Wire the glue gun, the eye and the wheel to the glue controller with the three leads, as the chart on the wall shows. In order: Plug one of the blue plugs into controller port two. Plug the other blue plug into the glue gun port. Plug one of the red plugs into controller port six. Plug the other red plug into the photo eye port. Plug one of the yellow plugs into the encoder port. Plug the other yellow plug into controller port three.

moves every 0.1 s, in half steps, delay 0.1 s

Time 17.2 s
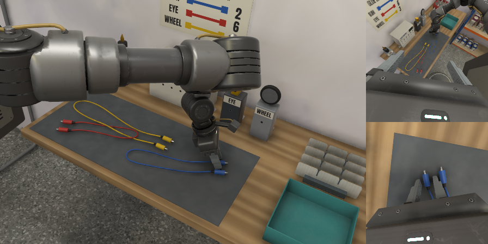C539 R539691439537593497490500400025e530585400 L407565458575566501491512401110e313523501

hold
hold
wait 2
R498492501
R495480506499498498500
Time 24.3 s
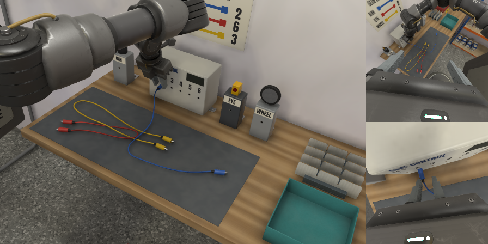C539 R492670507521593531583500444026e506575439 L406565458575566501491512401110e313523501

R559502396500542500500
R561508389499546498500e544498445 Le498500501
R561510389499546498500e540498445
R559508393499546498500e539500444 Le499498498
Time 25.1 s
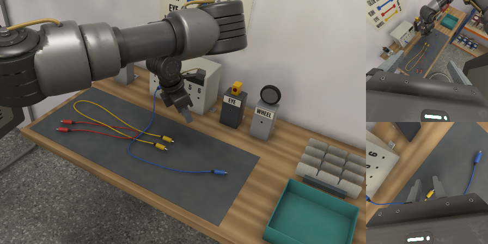C539 R514671466535592515538501408030e524574415 L406566458575566501491512401110e313523501

R560510390500546500500
R554514396500542500500
R548520408499536498500
R535526432499526498500e510508459
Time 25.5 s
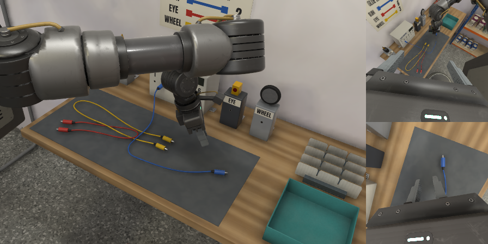C539 R528673440539592502503501400030e531576398 L407565458575566501491512401110e313523501

R524528454499516498500
R513524476500508500500
R506518488
R503508498
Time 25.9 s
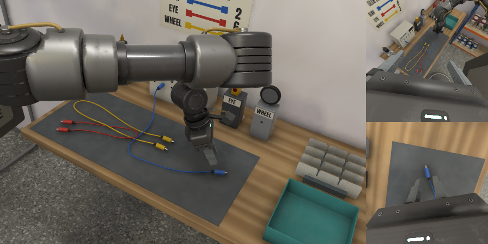C539 R533679429539592496489500401030e532579392 L407565458575566501491512401110e313523501

R500504500
hold
hold
hold
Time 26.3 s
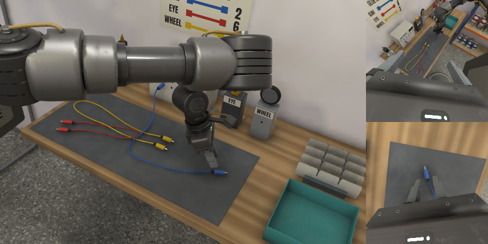C539 R534680429539592496489500401030e532579391 L407565458575566501491512401110e313523501

hold
hold
R498498501
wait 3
R504516499
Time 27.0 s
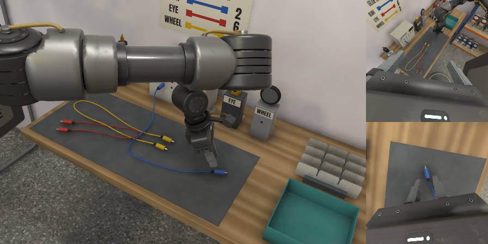C539 R534680429539592496489500401030e532579391 L407565458575566501491512401110e313523501

R510532500
R516546499498498501500
R519552499
R516542499
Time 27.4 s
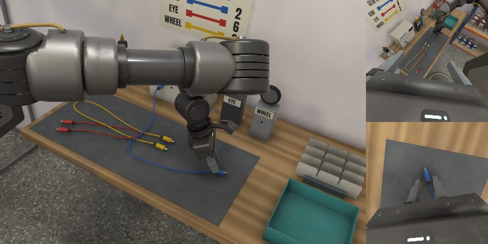C539 R536687429539592496490500401030e532582392 L407565458575566501491512401110e313523501

R509522499
R503506500
R500500500
hold
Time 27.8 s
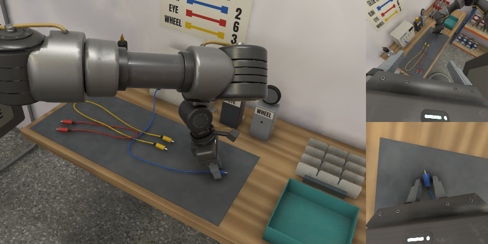C539 R538691429538592496490500401030e532585392 L407565458575566501491512401110e313523501

R500500500500500500470
hold
hold
hold
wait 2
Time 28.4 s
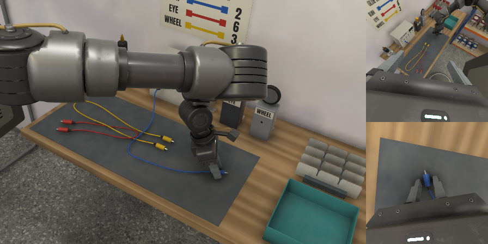C539 R538691429538592496490500401023e532585392 L407565458575566501491512401110e313523501

hold
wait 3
R498492501
R493482505502496499500
R484462516502490499500
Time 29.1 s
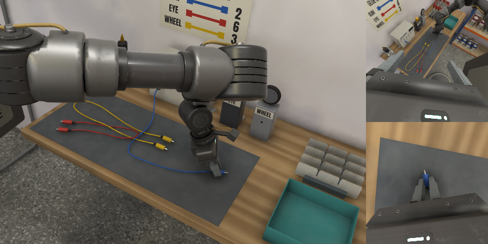C539 R538691429538592496490500401013e532585392 L407565458575566501491512401110e313523501

R474446526500484500500
R457434540498478501500e493462529
R443432555499472498500
R429440569499468498500
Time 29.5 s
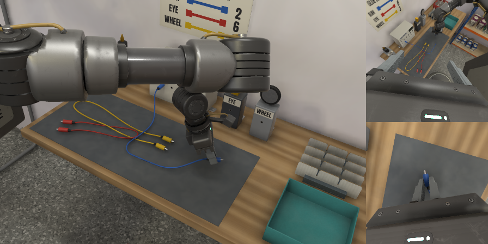C539 R532681434539592501501500400013e532580393 L407565457575566501491512401110e313523501

R419456579500468500500
R411478582498470501500
R409492583500472500500e450478610
R408500584500472500500e442480609
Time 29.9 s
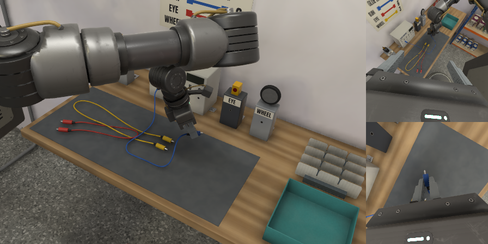C539 R516671450538592509523500403013e527575409 L406565458575566501491512401110e313523501

R409498586500472500500e439490598
R404498586498472501500e437500588
R407498587501472502500e437502581
R406500585501472502500e433504576
